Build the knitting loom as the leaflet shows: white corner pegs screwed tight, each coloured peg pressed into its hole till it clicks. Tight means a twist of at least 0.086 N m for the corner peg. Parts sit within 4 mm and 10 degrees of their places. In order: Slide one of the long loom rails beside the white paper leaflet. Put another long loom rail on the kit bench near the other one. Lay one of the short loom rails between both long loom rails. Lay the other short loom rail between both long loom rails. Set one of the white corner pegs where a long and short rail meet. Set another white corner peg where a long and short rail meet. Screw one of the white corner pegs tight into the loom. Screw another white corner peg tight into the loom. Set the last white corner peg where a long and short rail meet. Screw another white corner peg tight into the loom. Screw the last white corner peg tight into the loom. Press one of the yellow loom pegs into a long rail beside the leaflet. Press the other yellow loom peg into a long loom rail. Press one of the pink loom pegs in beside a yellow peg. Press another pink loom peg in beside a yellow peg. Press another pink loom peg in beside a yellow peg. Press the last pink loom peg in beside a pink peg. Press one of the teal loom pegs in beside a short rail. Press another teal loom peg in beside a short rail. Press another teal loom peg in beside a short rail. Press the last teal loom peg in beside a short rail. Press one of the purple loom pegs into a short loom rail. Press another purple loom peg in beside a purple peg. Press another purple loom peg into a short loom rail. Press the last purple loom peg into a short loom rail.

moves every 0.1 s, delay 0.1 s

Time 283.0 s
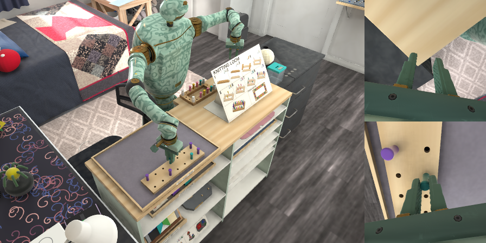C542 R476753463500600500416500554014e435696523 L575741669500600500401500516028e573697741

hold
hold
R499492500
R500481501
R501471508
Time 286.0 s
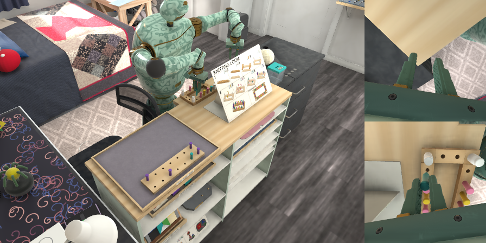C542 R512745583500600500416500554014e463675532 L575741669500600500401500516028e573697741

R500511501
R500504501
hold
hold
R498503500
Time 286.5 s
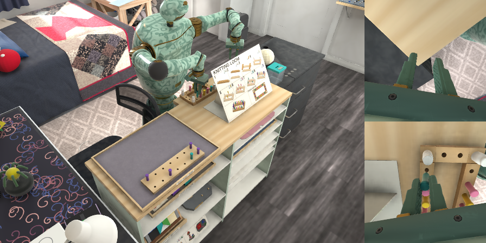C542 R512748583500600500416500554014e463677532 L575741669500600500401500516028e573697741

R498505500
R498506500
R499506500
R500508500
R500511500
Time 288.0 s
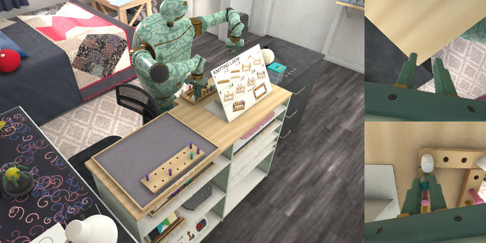C542 R512753583500600500416500554014e464681532 L575741669500600500401500516028e573697741

hold
R499502500
R499504500500500500512
hold
R500500500
R500492500
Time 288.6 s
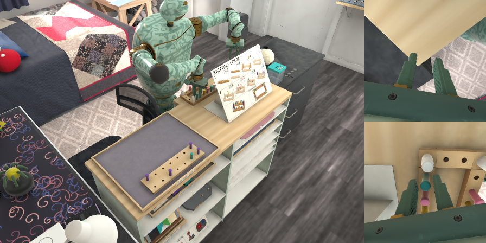C542 R511754583500600500416500554026e464681531 L575741669500600500401500516028e573697741

R498483499
R492479488
R487481475
R487490461
R490498452
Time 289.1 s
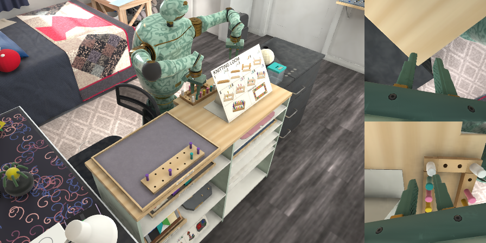C542 R507744573501600500416500554026e451677528 L575741669500600500401500516028e573697741

R493502448
R495502446
R496502446
R496502446
R497502446
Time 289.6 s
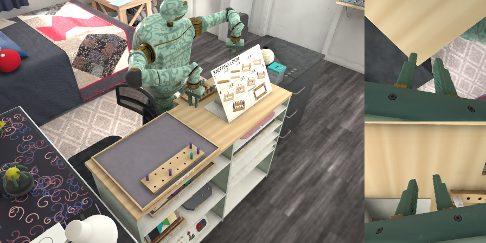C542 R505744547500600501416500554026e437682525 L575741669500600500401500516028e573697741

R498502446
R498502446
R498502446
R498502446498500500500
R498503446
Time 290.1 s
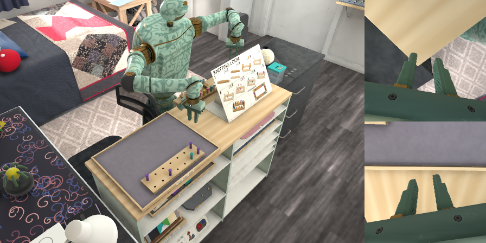C542 R503744517500600501416499554026e431687524 L575741669500600500401500516028e573697741

R498502446
R497502447499501500503
R498502447499501500500
R498502447e526501502
R499502451
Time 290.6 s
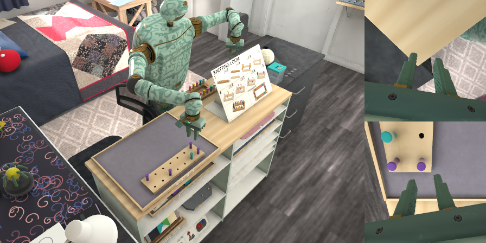C542 R502745488500600501416499554029e437690523 L575741669500600500401500516028e573697741

R499502457
R499502468
R499502479
R500502490
hold
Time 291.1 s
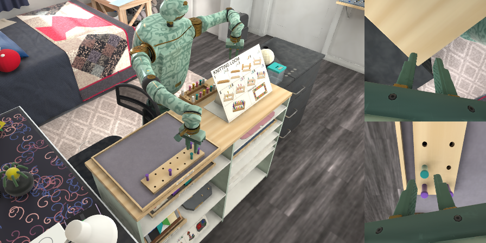C542 R501745470500600501416500555029e455693526 L575741669500600500401500516028e573697741

hold
hold
R499509500
R499517499
R499520499
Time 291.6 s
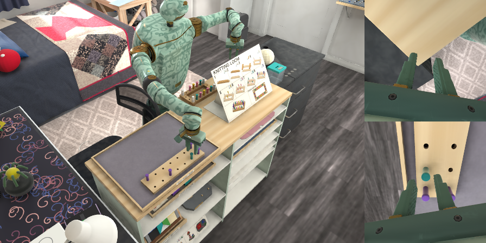C542 R501747470500600500416500555029e455694526 L575741669500600500401500516028e573697741

R499517500
R499510501
hold
hold
R500500500500500500471
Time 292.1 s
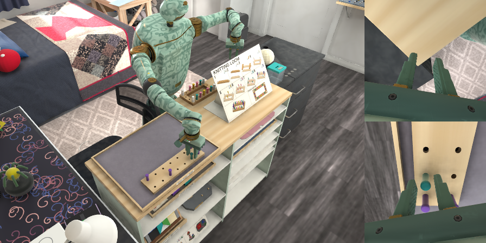C542 R501753470500600500416500555029e455697526 L575741669500600500401500516028e573697741

hold
hold
hold
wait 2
R500491500
R500480501
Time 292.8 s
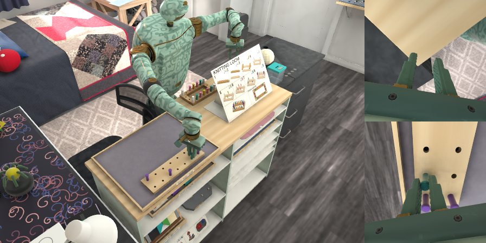C542 R501751469500600500416500554014e455696526 L575741669500600500401500516028e573697741

R499471509
R499468518e476478495
R498478533e465480494
R498491546
R497498553
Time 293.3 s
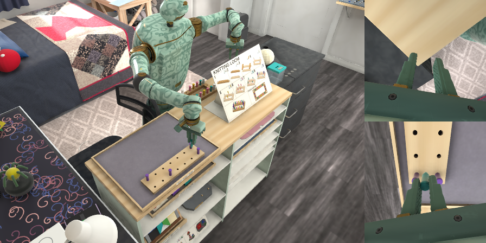C542 R501739480500600499416501555014e445689524 L575741669500600500401500516028e573697741

R497500555
R497501555
R497502555
R497502555
R498501555
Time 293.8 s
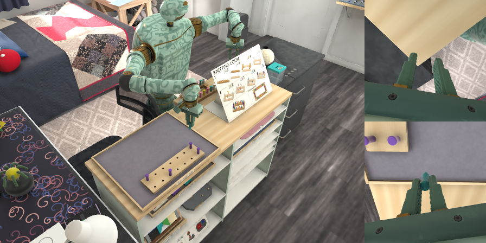C542 R499739510500600499416501555014e429686524 L575741669500600500401500516028e573697741

R498502555
R498502555e501488502
R497501555e504488502
R497501556e508491501
R498502556e513490501
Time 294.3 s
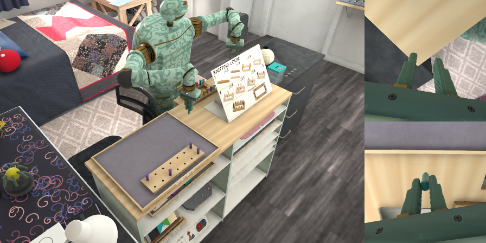C542 R498739539500600499416501555014e427682525 L575741669500600500401500516028e573697741

R498501555e518487503
R498501555e523485504
R498502555e527484505
R498502555
R497501556
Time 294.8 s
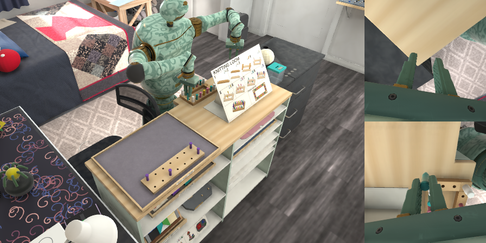C542 R498739569500600499416501555014e438676526 L575741669500600500401500516028e573697741

R497501556
R497502555
R498510547
R498518537502499500500
R499521522
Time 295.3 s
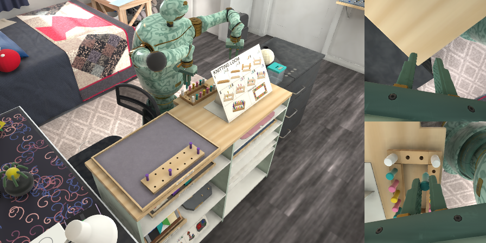C542 R497741596500600498416501555014e462667535 L575741669500600500401500516028e573697741

R499519509
R499512503
hold
R500502500
hold
hold
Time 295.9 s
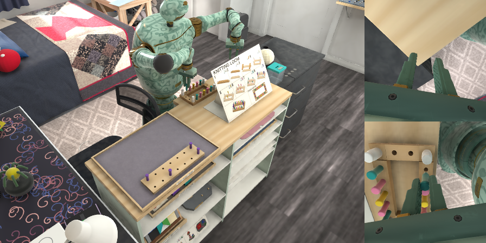C542 R497747600500600500416500554014e469671537 L575741669500600500401500516028e573697741

hold
hold
hold
R499502500
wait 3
R499503500
R498505500
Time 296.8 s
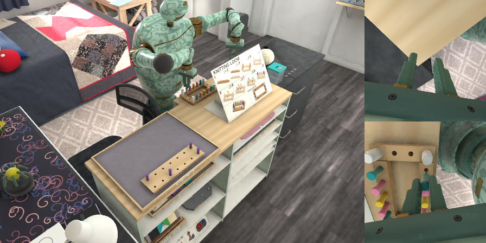C542 R497748600500600500416500554014e469671537 L575741669500600500401500516028e573697741

R498505500
R499506500
R500509501
R500511501
R499514500
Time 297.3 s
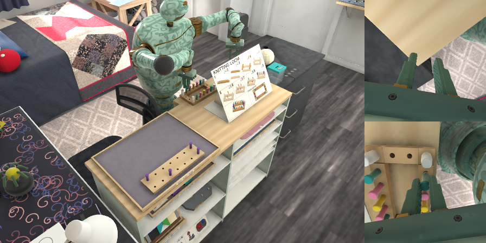C542 R496751600500600500416500554014e470674537 L575741669500600500401500516028e573697741

R499516500
R499513500
R499508500
R499503499
R499498499
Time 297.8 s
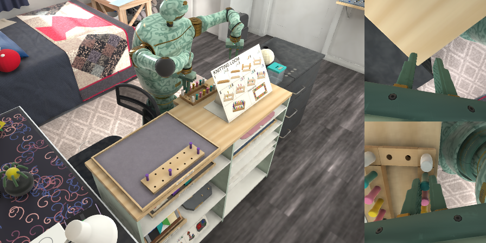C542 R496754600500600500416500554014e471676537 L575741669500600500401500516028e573697741

R499497500
hold
hold
R500500500
hold
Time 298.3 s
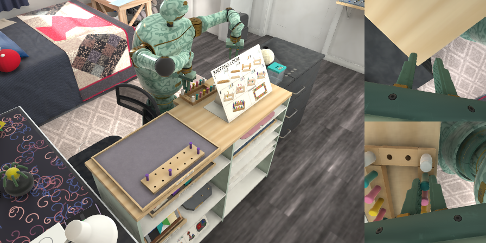C542 R496753600500600500416500554014e471675537 L575741669500600500401500516028e573697741

R500503500
R500505500500501500512
hold
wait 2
R499500500
R499491500
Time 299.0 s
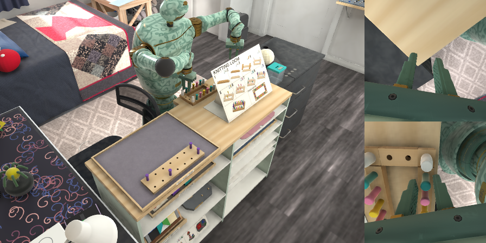C542 R496754600500600500416500555026e471676536 L575741669500600500401500516028e573697741

R499482498500499500500
R497480485499496500500
R494483470497493501500
R491490457496490502500
R490498449495488502500
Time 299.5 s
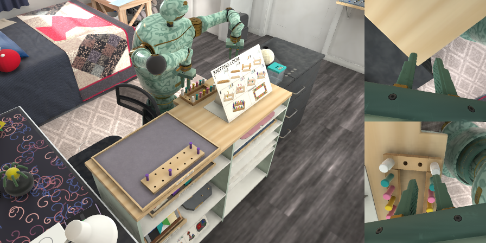C542 R494745591499600498412500548026e461670534 L575741669500600500401500516028e573697741

R489501446495488502500
R488502445495489502500
R487502445495490502500
R486502446496491502500
R486501446496493501500
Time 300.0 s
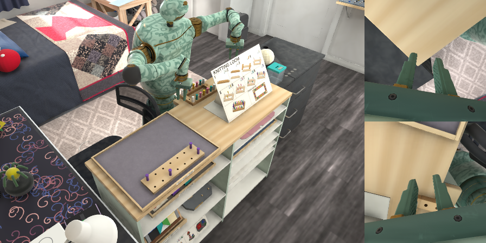C542 R487744559497599490404500527026e428680525 L575741669500600500401500516028e573697741

R485502447496494501500
R484502447496494501500
R484502446497495501500
R484502446497495500500
R484502447497495500500
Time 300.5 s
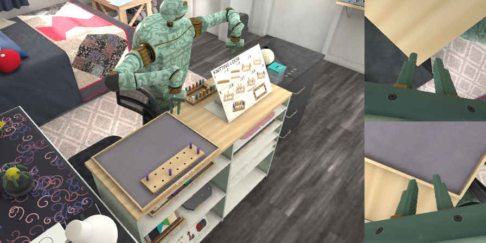C542 R479744529498599486401500516026e408689528 L575741669500600500401500516028e573697741

R484502447497495501500
R484502446497496501500
R484502447497496500500
R484501447497495500500
R484501447497495500500
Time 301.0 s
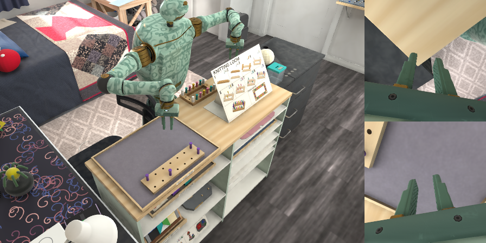C542 R471745504499598483400500508026e401693530 L575741669500600500401500516028e573697741

R484502447497496500500
R484502447497496500500
R484502447497495501503e509496496
R484501447496495501500
R484501447496496500500
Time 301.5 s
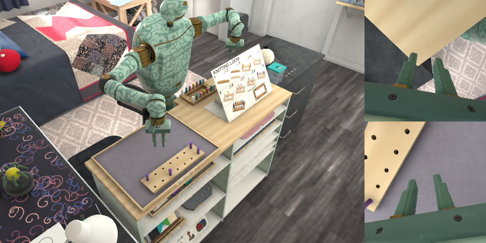C542 R462745475500598480400500499029e403693529 L575741669500600500401500516028e573697741

R484502447497496500500
R485502447497495500500
R486502452497495500500
R487502458497496500500
R491501468497498500500
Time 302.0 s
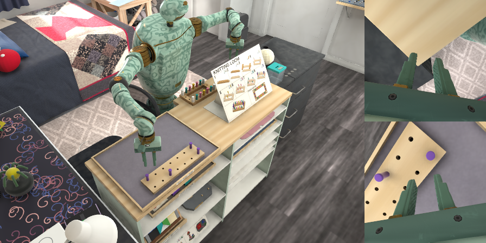C542 R453745447502597477400500491029e416694525 L575741669500600500401500516028e573697741

R494501479497499500500
R496501489498499501500
hold
hold
hold
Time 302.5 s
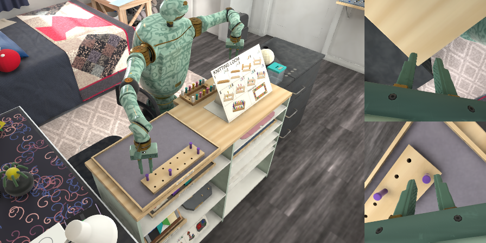C542 R451745440503597475401500489029e429695523 L575741669500600500401500516028e573697741

R500510499
R500519499
R500521499
R500517500
R501509500
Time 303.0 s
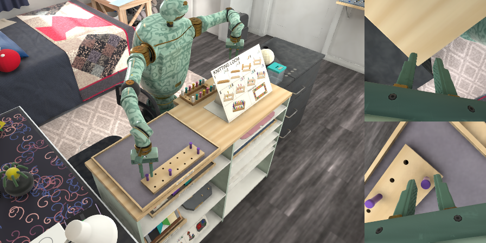C542 R451752439502597474401500489029e430697523 L575741669500600500401500516028e573697741

R500503500
hold
R500501501500500500471
hold
hold
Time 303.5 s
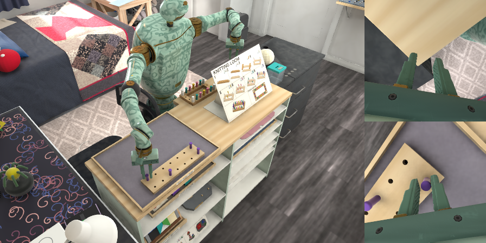C542 R451753439502597474401500489014e430699523 L575741669500600500401500516028e573697741

hold
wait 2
R499491500
R500479501
R503470508e485482502
R507467517500499500500e473480503
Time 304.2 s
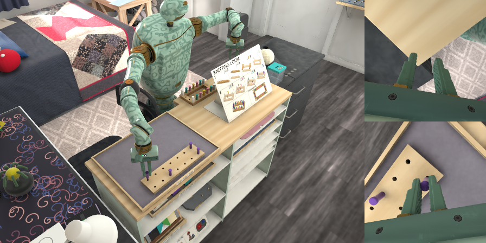C542 R452745440502597474401500489013e427694523 L575741669500600500401500516028e573697741

R511478530e463486506
R516491541501498500500
R519498548
R520501550501498499500
R521502551501497499500
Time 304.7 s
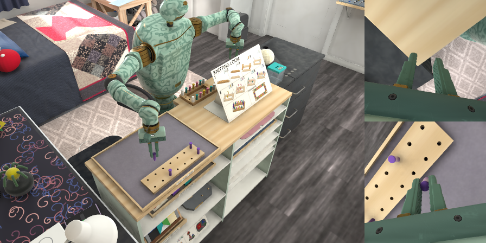C542 R460738459503596473401499486013e410691527 L575741669500600500401500516028e573697741

R520501552501497500500
R521501552
R521502551502498500500
R521502551502497500500
R521502551501497500500e504493498
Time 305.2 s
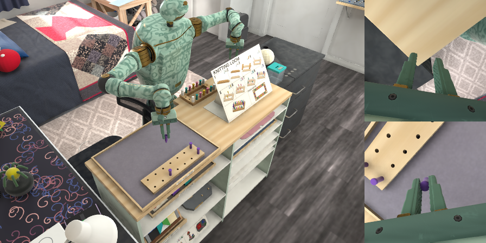C542 R473738490505596474402500481013e402692529 L575741669500600500401500516028e573697741

R521502552501498500500
R521501552501498500500
R521502551501497500500
R521502551
R521502552501498500500
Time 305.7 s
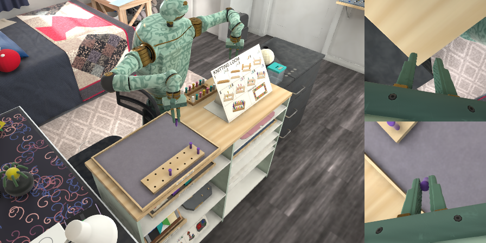C542 R484739515506596474403500477013e407690528 L575741669500600500401500516028e573697741

R522502552501497500500e531483494
R522502551
R522501551501498500500
R523501551
R524502551501498500500
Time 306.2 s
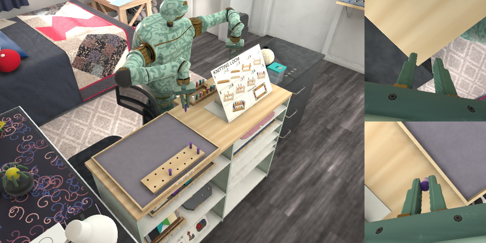C542 R497738545507596474404500474013e430680525 L575741669500600500401500516028e573697741

R525502551
R525501551
R525501550501499500500
R526501550
R527501550
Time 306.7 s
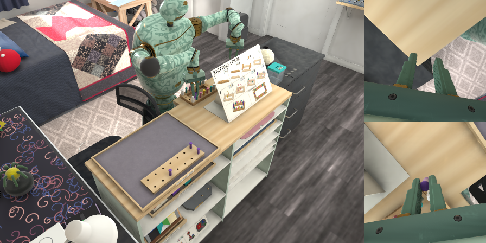C542 R510739569507596474404499472013e455672531 L575741669500600500401500516028e573697741

R527501549
R527502549
R527502549502500500500
R527501549
R527502549
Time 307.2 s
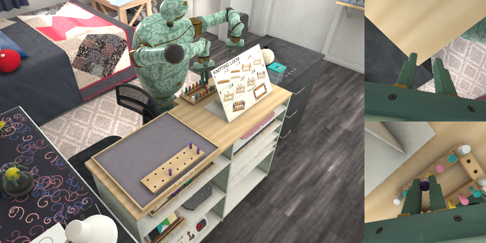C542 R525739595506596474404499472013e482666549 L575741669500600500401500516028e573697741

R523509543
R518517535
R511521521
R505521509
R501514503
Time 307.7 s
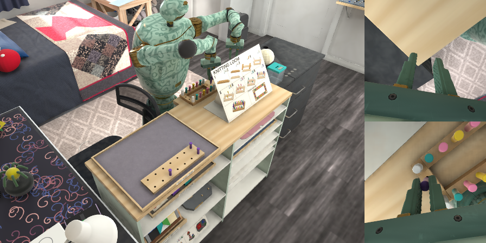C542 R535747613507597475404499472013e498671567 L575741669500600500401500516028e573697741

hold
hold
R499503500
R498506500
R498506500
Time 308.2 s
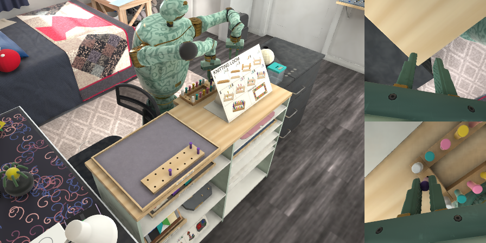C542 R535748613507597475404500472013e498672567 L575741669500600500401500516028e573697741

R499506501
R499509501
R500511500
R500514500
R500516499
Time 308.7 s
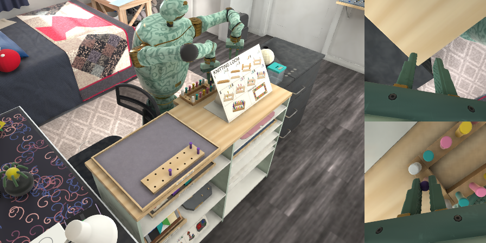C542 R534752613507597475404500472013e499674567 L575741669500600500401500516028e573697741

R500513499
hold
R500503500
R499498500
R499497500
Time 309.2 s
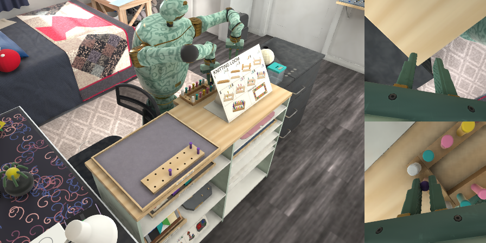C542 R534754613507597475404500472013e500675567 L575741669500600500401500516028e573697741

hold
hold
R500500500
hold
R500502500
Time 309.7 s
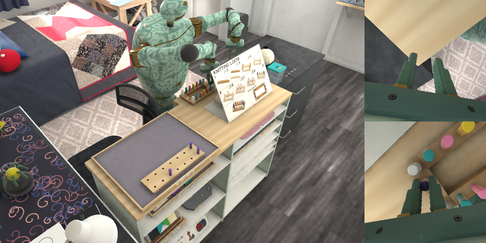C542 R534753613507597475404500472013e499675567 L575741669500600500401500516028e573697741

R500504500500500500513
R499504500
hold
hold
R500499500
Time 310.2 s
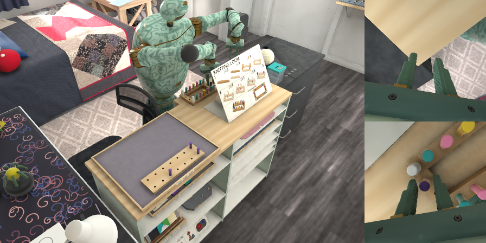C542 R534754613507597475404500472026e500676567 L575741669500600500401500516028e573697741

R500491500
R498482498
R492478488
R485480476
R478489463
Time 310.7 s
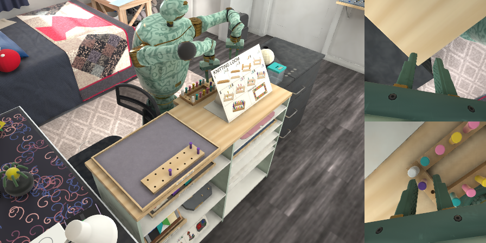C542 R531745608507597475404500472026e494669561 L575741669500600500401500516028e573697741

R474497455
R472501453
R472502453499500500500
R473502452
R474501451
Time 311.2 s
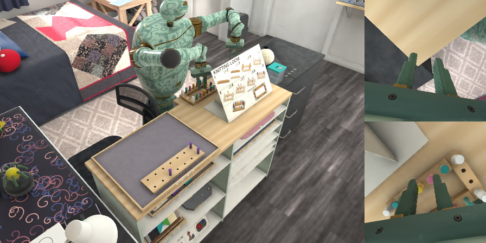C542 R516744582508597476404501472026e472669540 L575741669500600500401500516028e573697741

R475502450e448512468
R477502449
R479502448
R480502448
R482502447
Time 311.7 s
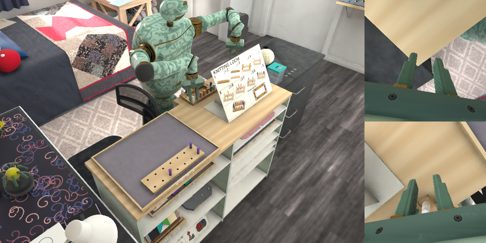C542 R505744558508597476404501472026e448676528 L575741669500600500401500516028e573697741

R483502447
R485502446
R486502446
R487502446
R487501446500501500500
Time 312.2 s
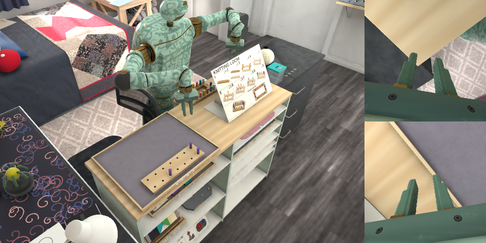C542 R497744529507597476404500472026e424685524 L575741669500600500401500516028e573697741

R487502446
R487502446
R487502446
R487502446
R487502446499501501500
